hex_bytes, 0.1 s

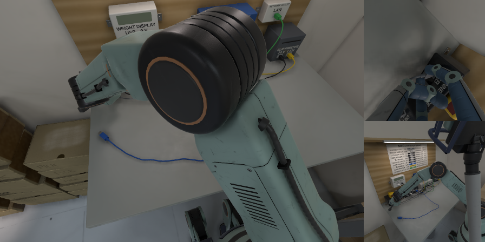R -266 490 475, -17 71 69, -17 -71 69, 21, tips 0 28 103, 13 2 148, -14 -1 145. Base. Head -15 56. Camera 1371, 0 83 56, 100 0 0

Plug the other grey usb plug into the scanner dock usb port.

80080780C800800800DDE8008008007F08317FA7F680F80E800800800800800
